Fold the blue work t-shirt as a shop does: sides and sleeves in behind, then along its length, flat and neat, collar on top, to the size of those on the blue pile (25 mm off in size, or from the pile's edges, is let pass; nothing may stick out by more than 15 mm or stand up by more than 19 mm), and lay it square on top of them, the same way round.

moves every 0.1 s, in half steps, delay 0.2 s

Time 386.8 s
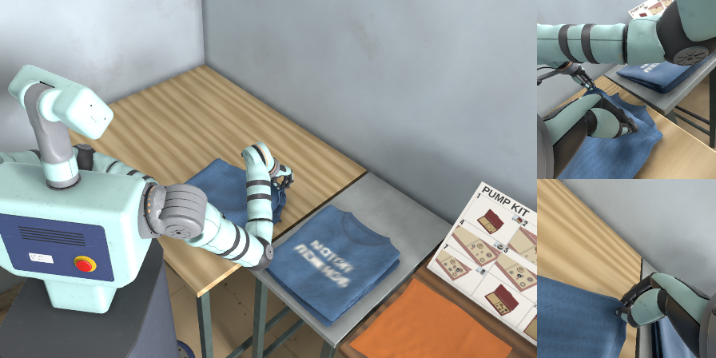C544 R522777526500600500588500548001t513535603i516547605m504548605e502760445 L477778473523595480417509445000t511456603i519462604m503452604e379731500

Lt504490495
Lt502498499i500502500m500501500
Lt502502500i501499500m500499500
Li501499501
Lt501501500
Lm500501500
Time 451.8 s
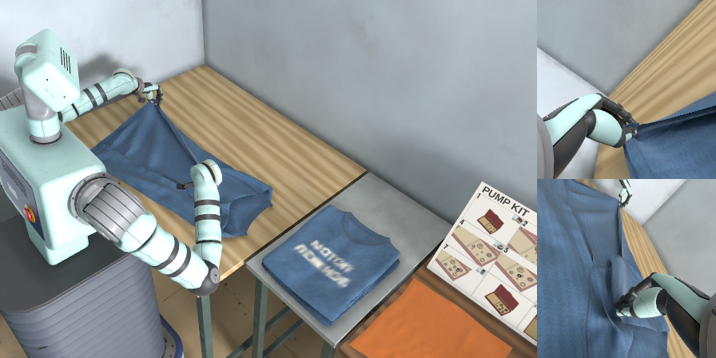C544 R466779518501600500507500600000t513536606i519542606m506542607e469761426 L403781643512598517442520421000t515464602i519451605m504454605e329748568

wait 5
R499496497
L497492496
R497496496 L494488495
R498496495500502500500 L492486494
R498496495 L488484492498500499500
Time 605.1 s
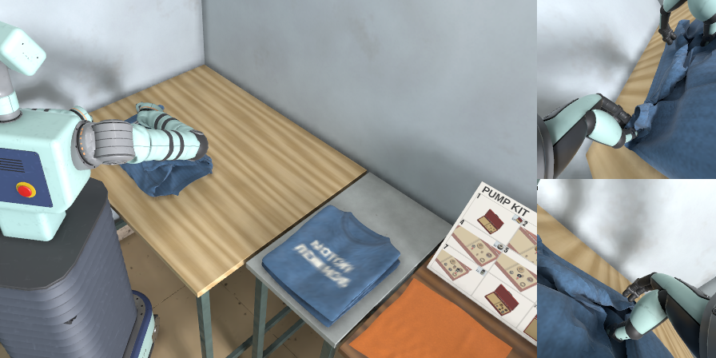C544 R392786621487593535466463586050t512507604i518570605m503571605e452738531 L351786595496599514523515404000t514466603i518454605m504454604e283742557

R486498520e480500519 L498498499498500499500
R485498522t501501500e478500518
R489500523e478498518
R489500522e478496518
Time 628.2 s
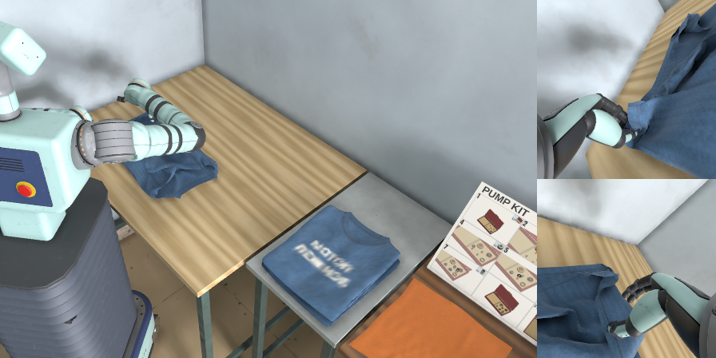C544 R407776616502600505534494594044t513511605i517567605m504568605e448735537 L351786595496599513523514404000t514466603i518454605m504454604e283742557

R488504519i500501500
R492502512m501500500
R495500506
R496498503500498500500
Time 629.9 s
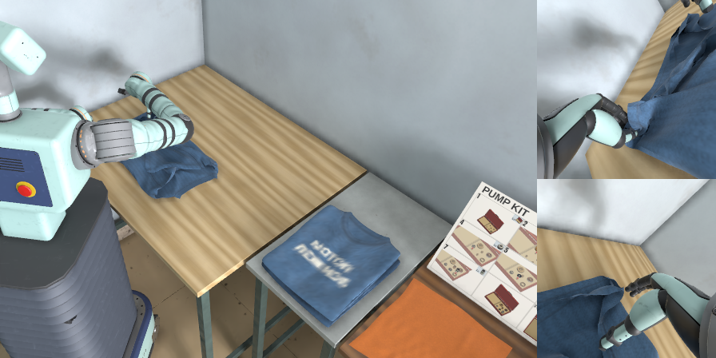C544 R405778627496600501539500592078t512494604i518584606m504584605e440733543 L351786595496599513523514404000t514466603i518454605m504454604e283742557

R508500520496512509500
R509502518494514508500
R506502519494514508500
R506502519496514509500
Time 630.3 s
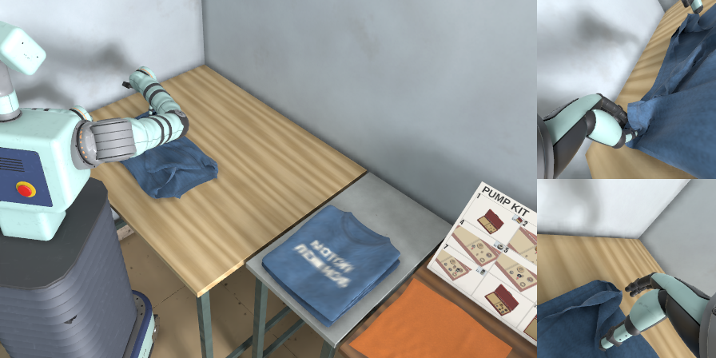C544 R407779632489599498548507587078t512494604i518584606m504584605e435731546 L351786595496599513523514404000t514466603i518454605m504454604e283742557

R505504516496512509500
R505504516496512509500
R504510515496512509500
R502514514498510508500
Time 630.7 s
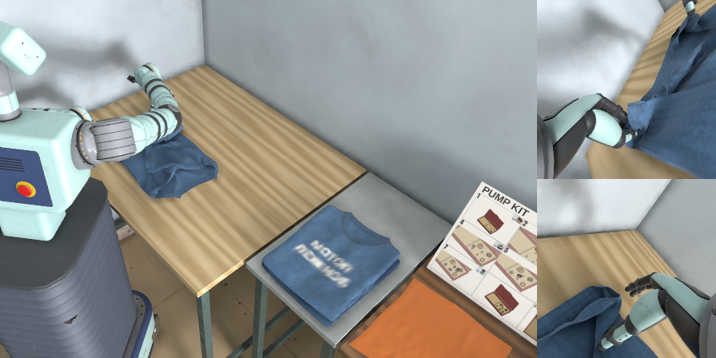C544 R408780636482598495555514582078t512494605i518584606m504584605e431729549 L351786595497599513523514404000t514466603i518454605m504454604e283742557

R499514511499510506500
R498514508497508505500
R499512506497506505500
R500508504500506504500
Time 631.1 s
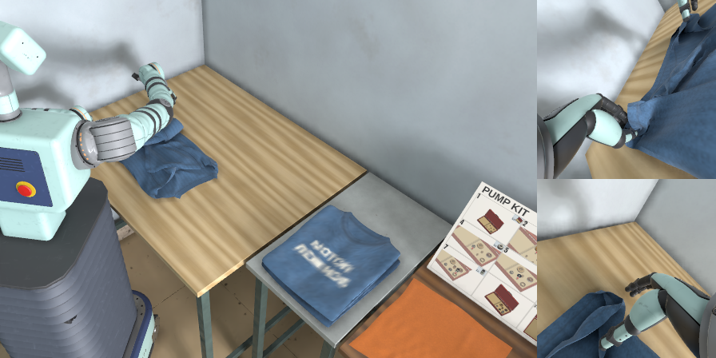C544 R408784640475597494560521577078t512494605i518584606m504584605e424726552 L351786595496599513523514404000t514466603i518454605m504454604e283742557

R500504500
R499502497500502500500
R500498496500502500500
hold
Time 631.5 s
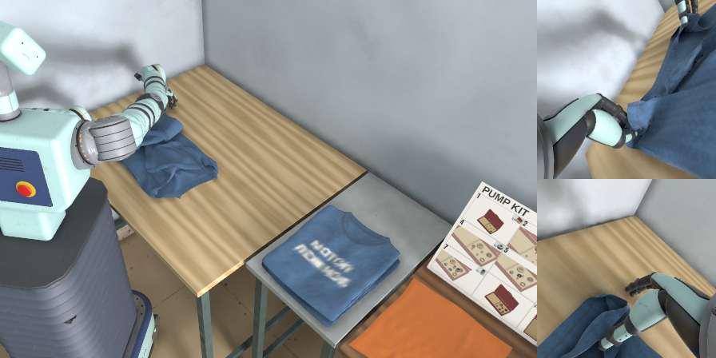C544 R408787641472596493563524574078t512494605i518584606m504584605e416723554 L351786595497599513523514404000t514466603i518454605m504454604e283742557

hold
hold
hold
hold
R500494491
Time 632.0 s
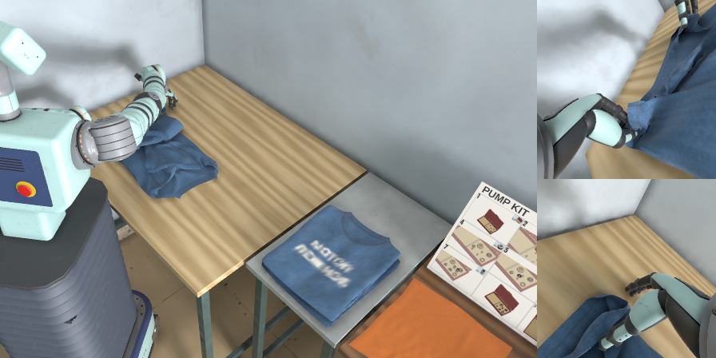C544 R408787642472596493563524574078t512494605i518584606m504584605e416723554 L351786595497599513523514404000t514466603i518454605m504454604e283742557

hold
hold
hold
R496498494
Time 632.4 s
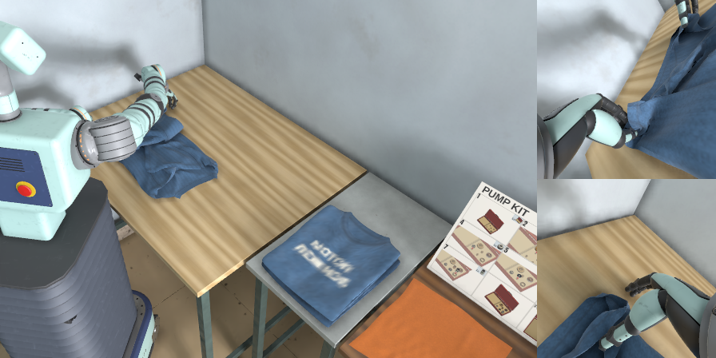C544 R408787641472596494563524574078t512494605i518584606m504584605e417724554 L351786595497599513523514404000t514466603i518454605m504454604e283742557

R495498493500498500500
R495496491
R495496488
R493496488
R491496487
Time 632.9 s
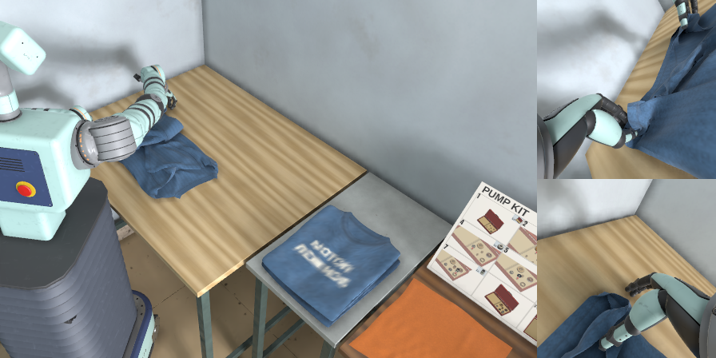C544 R407787641472596493563524574078t512494605i518584606m504584605e419725553 L351786595497599513523514404000t514466603i518454605m504454604e283742557

R492496485
R490496484
R487496485499500502500
R486496484
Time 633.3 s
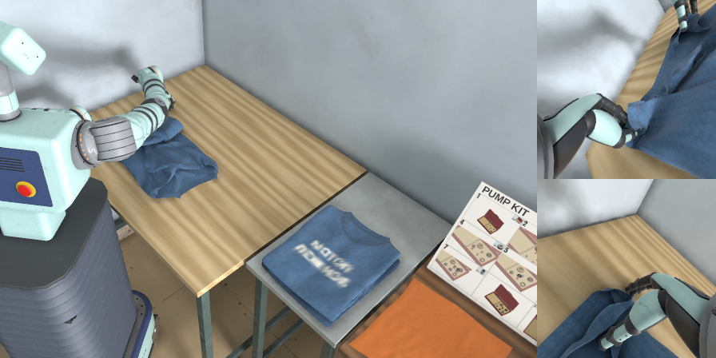C544 R406787639472596493563524574078t512494605i518584606m504584605e421727552 L351786595497599513523514404000t514466603i518454605m504454604e283742557

R486494484
R486494484
R486492482
R486490484
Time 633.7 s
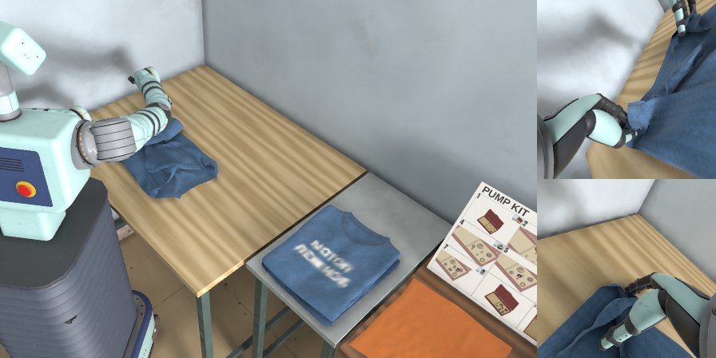C544 R402787636471596493563524574078t512494605i518584606m504584605e424730550 L351786595497599513523514404000t514466603i518454605m504454604e283742557

R487490485500500500500
R487492485e507500499
R486492487503500499500
R488492488
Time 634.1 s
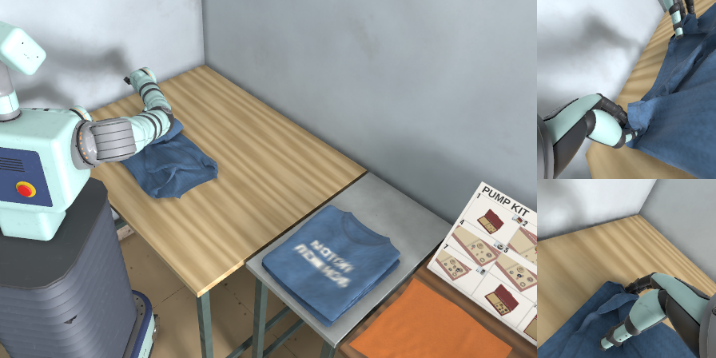C544 R400786633471596493563524574078t512494605i518584606m504584605e426732549 L351786595497599513523514404000t514466603i518454605m504454604e283742557

R488494488501500498500
R490494488501500498500
R492494489
R494494490501500498500
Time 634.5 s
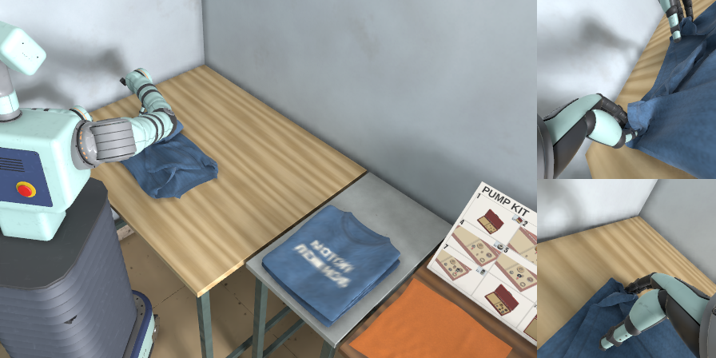C544 R397785631473596495563522574078t512494605i518584606m504584605e428733548 L351786595497599513523514404000t514466603i518454605m504454604e283742557

R496496494
R497496496
hold
hold
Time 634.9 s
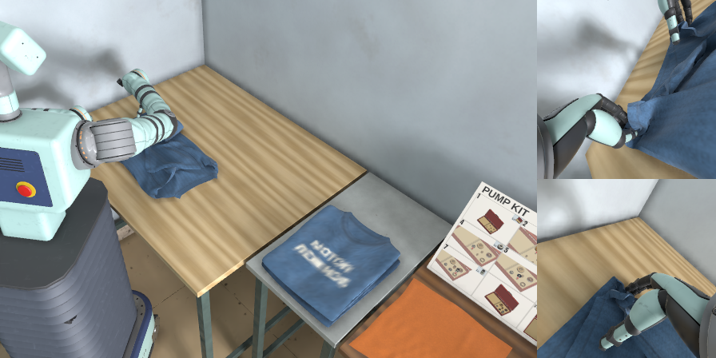C544 R396785629474596495563521574078t512494605i518584606m504584605e428734547 L351786595497599513523514404000t514466603i518454605m504454604e283742557

hold
hold
hold
R498498499
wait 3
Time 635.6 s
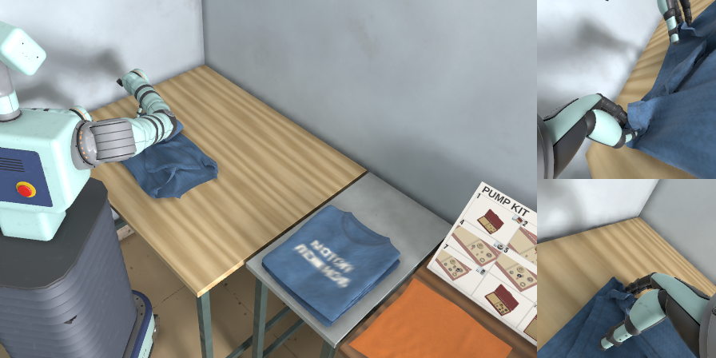C544 R396785630474596495563521574078t512494605i518584606m504584605e428734547 L351786595497599513523514404000t514466603i518454605m504454604e283742557

hold
R502494501502500501500t500501500
R504494502t500506501i500497501m500498500
R504496502t500502500i500498500
R504496502t500504500i500496500m500495500
R504496502i500498499m500495500
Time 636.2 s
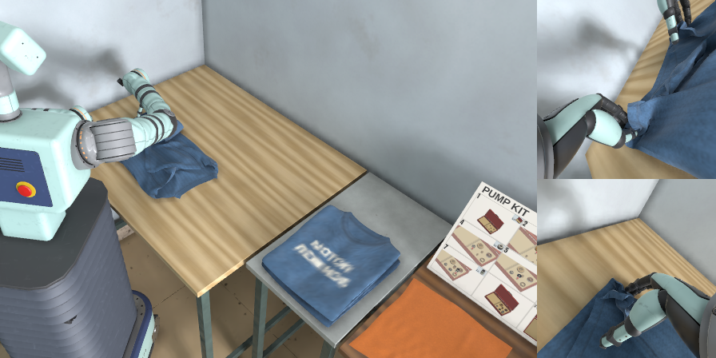C544 R396785630473596496563521575074t513497605i518583606m504584605e428733547 L351786595497599513523514404000t514466603i518454605m504454604e283742557

R504498502t500503500i500495500m500495500
R504498502t500503500i500497500m500495500
R504498502t500506500i500496500m500495500
R504498502t500503500i500497500m500495500
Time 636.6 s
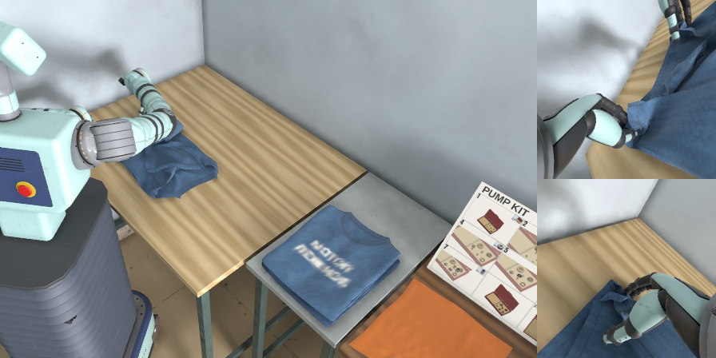C544 R397785631473596496563521575066t513500605i518579606m504578605e427733548 L351786595497599513523514404000t514466603i518454605m504454604e283742557

R503498504t500505500i500495500m500495500
R503496504m500495500
R504496502t500505500i500494500m500495500
R504498502t500508500i500497500m500495500
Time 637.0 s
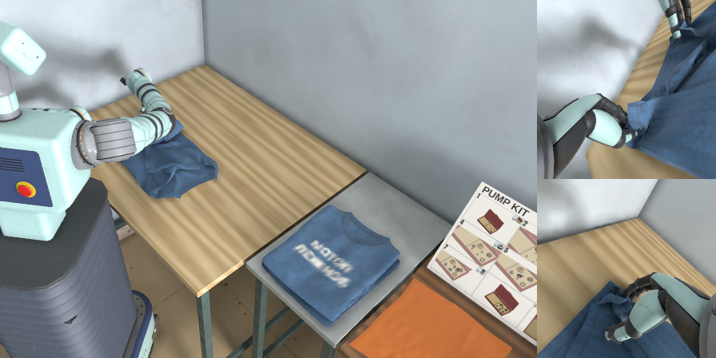C544 R398785633473596496563521574056t513504605i518574606m504572605e427732548 L351786595497599513523514404000t514466603i518454605m504454604e283742557

R504498502t500510500i500495500m500495500
R504498500i500496500m500495500
R504498502t500503500i500493500m500495500
R504496502t500503500m500495500
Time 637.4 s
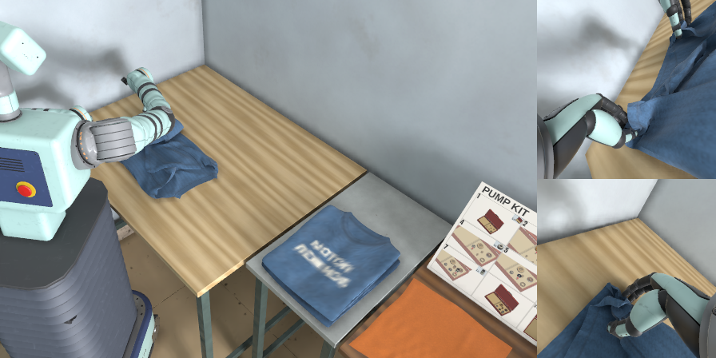C544 R399786634473596496563521575042t513513605i518569606m504566605e426732549 L351786595497599513523514404000t514466603i518454605m504454604e283742557

R504496502t500504500i500495500m500495500
R504498502i500494500m500495500
R502498501t500505500i500493500m500495500
R504498502t500506500i500493500m499495500
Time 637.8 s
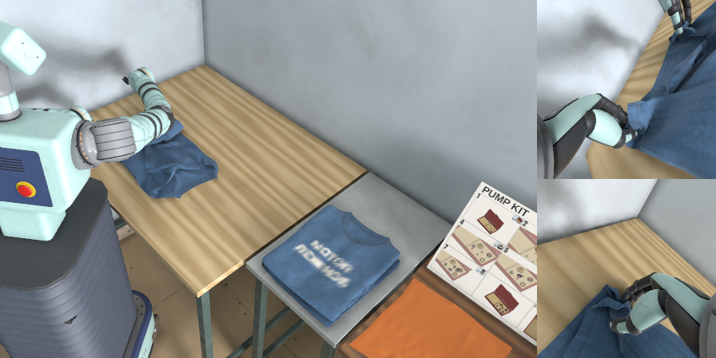C544 R400786635473596496563521574031t513517605i518562606m504560605e425731549 L351786595497599513523514404000t514466603i518454605m504454604e283742557

R504496502t500506500i500493500m499495500
R502496501t500506500i500494500m500495500
R504498500t500506500i500493500m500495500
R504498500t500506500m500495500
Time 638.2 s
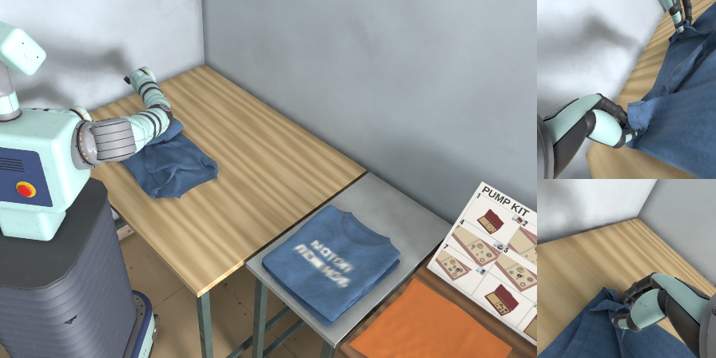C544 R401786636473596496563521575017t513524605i518553606m503554605e424730550 L351786595497599513523514404000t514466603i518454605m504454604e283742557

R504498502t500509497i500493498m500497499
R504498502t501517494i499488496m500494498
R502498501t502521491i499485494m501492497
R501496498
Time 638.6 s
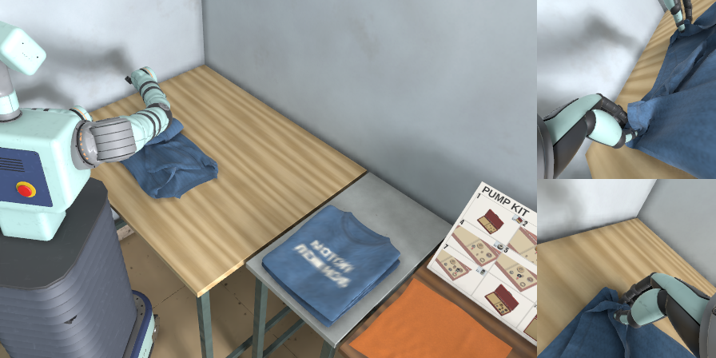C544 R402787637473596496563521575003t513532604i518546605m503549605e424730550 L351786595497599513523514404000t514466603i518454605m504454604e283742557

hold
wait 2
R499496497
hold
hold
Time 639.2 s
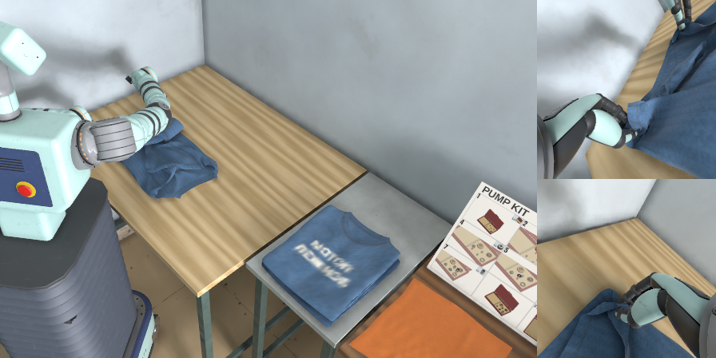C544 R402787637473596496563521575001t513532604i518546605m504546604e423729551 L351786595497599513523514404000t514466603i518454605m504454604e283742557

Rt502519492
hold
R499494497503500499500
R496492498504500497500
R492488498504498497500
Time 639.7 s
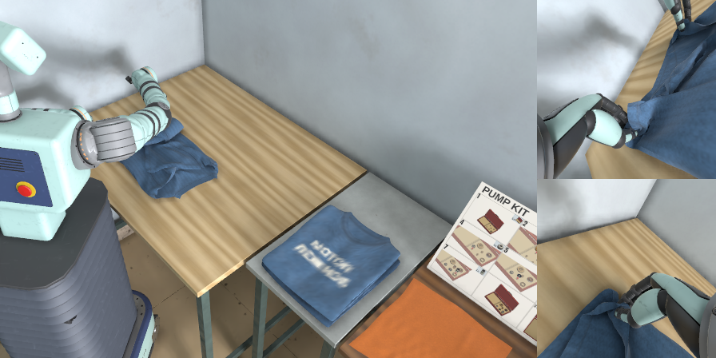C544 R402786637473596497563520575001t513532604i518546605m504546604e424730550 L351786595497599513523514404000t514466603i518454605m504454604e283742557

R489484499504498495500
R489484499504498495500
R488482501507496495500
R488482501507496495500
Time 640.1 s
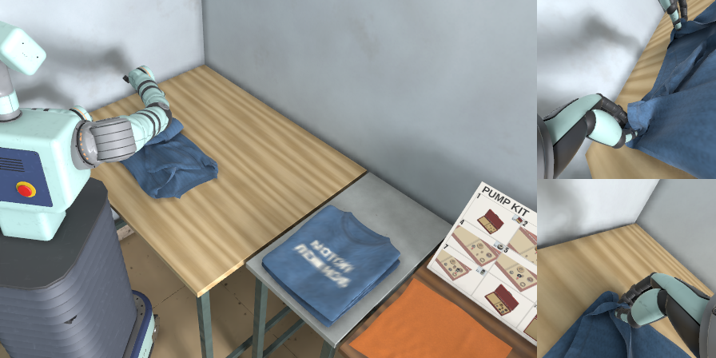C544 R400784638476597499563516576001t513532604i518546605m504546604e424730550 L351786595497599513523514404000t514466603i518454605m504454604e283742557

R489484499504498495500
R492488498
R494490499503498499500
hold
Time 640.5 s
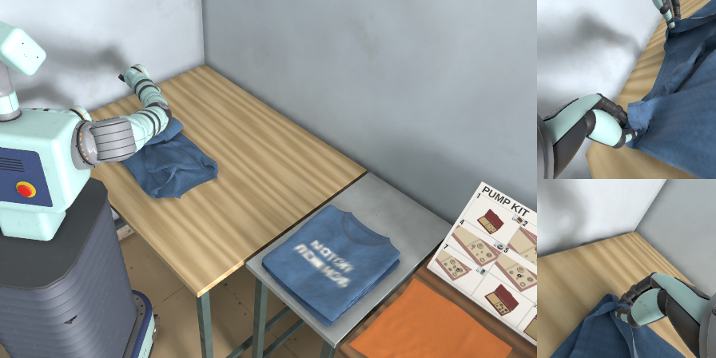C544 R398782639480598502562511578001t513532604i518546605m504546604e424729550 L351786595497599513523514404000t514466603i518454605m504454604e283742557

hold
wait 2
R501496498
R502494501501500498500
R501492503502498496500
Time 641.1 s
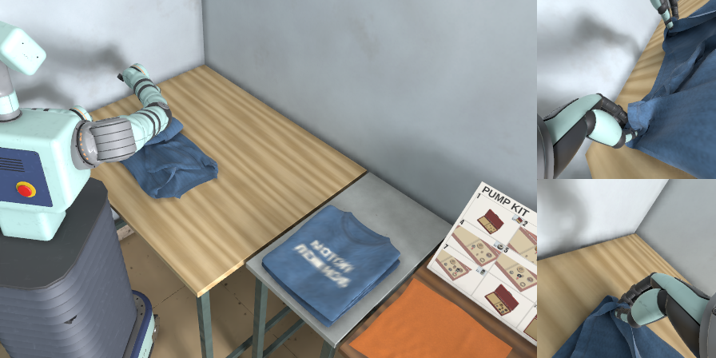C544 R398781639480598503561510578001t513532604i518546605m504546604e424729551 L351786595497599513523514404000t514466603i518454605m504454604e283742557

R502492505504496497500
R505490509504496497500
R506490510504496497500
R504490511505494498500
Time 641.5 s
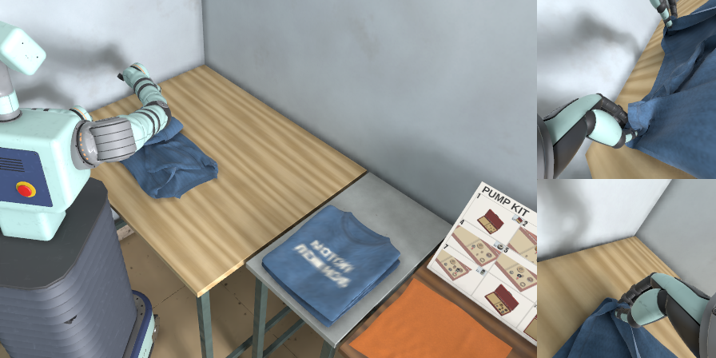C544 R399780641482598504560507580001t514532604i518546605m504546604e423728551 L351786595497599513523514404000t514466603i518454605m504454604e283742557

R505488512506494496500
R506488510504496495500
R505488509504496497500
R503490508504496497500
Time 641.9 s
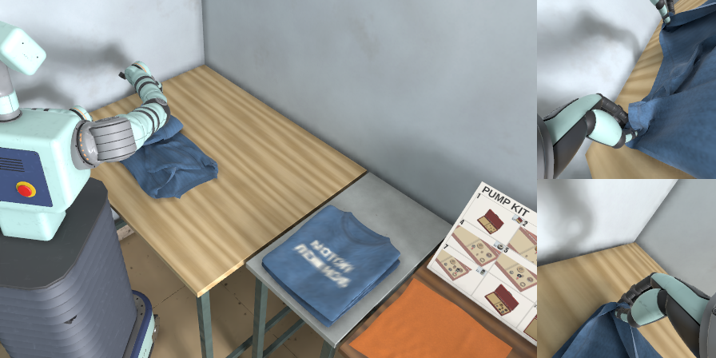C544 R400779644484598507557504582001t514533604i518546605m504546604e422727552 L351786595497599513523514404000t514466603i518454605m504454604e283742557

R504492506504496497500
R503494504
R502494501503498499500
hold
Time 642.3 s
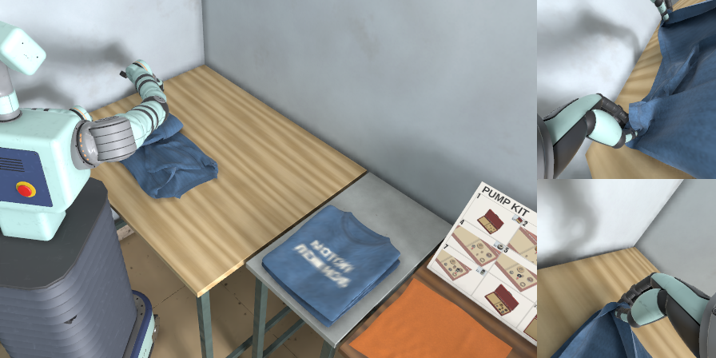C544 R401777646485599509554501584001t514533604i518546605m504546604e421725553 L351786595497599513523514404000t514466603i518454605m504454604e283742557

hold
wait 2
R497494496
R497492496
R496490494
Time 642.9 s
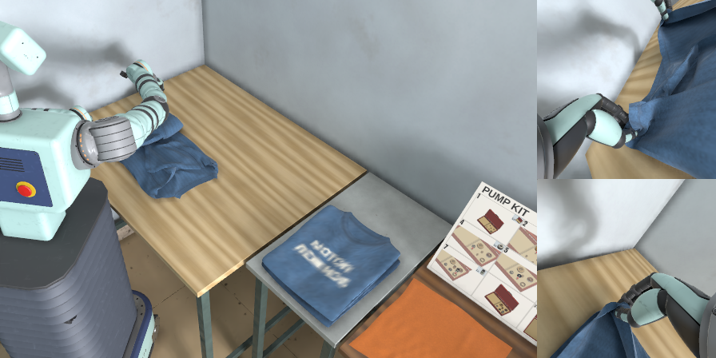C544 R401777647486599509554500584001t514533604i518546605m504546604e421725553 L351786595497599513523514404000t514466603i518454605m504454604e283742557

R493490492503498499500
R492488489503496499500
R490486488503496499500
R487486489503496499500
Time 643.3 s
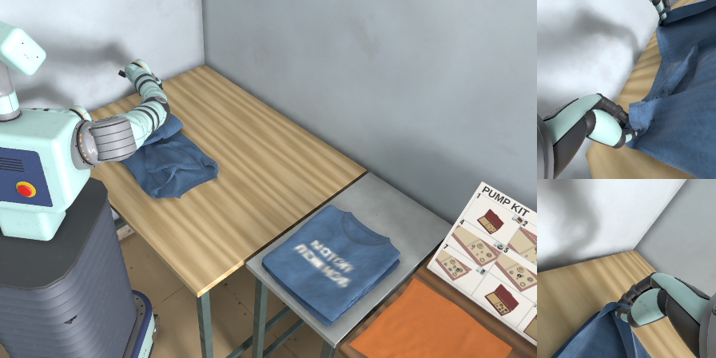C544 R399776646486598510553499585001t514533604i518546605m504546604e423726552 L351786595497599513523514404000t514466603i518454605m504454604e283742557

R486484488503496499500
R485486486503496499500i499486494
R484488483503494499500
R480492481503494499500m500495498e508500497
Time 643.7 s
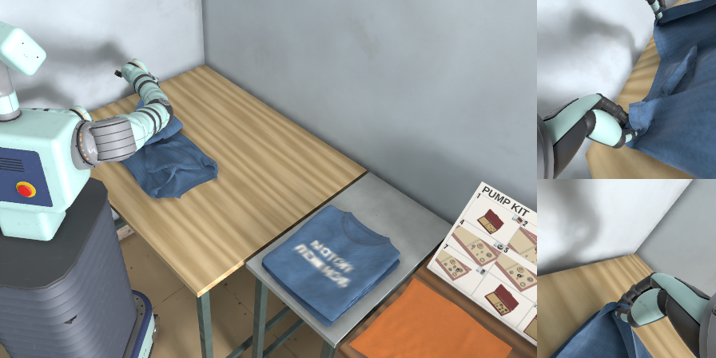C544 R397773644486598512550496586001t514533604i518546605m504546604e425727551 L351786595497599513523514404000t514466603i518454605m504454604e283742557

R478496480503494499500
R480498481504494497500
R478498480504494497500
R477500480503494499500
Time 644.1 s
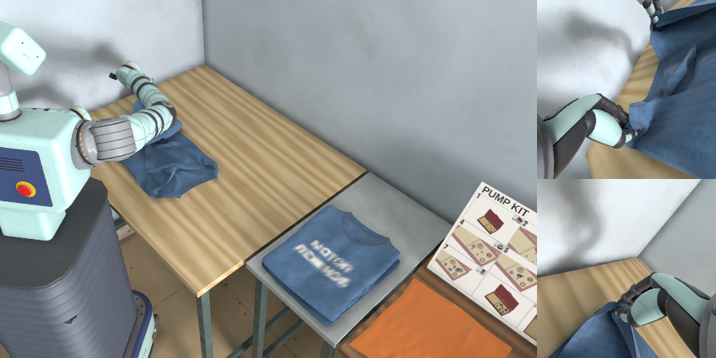C544 R392773640488598514546493589001t514533604i518546605m504546604e428728550 L351786595497599513523514404000t514466603i518454605m504454604e283742557

R477502478503494499500
R479502479505494498500
R481502480
R482504482503496499500
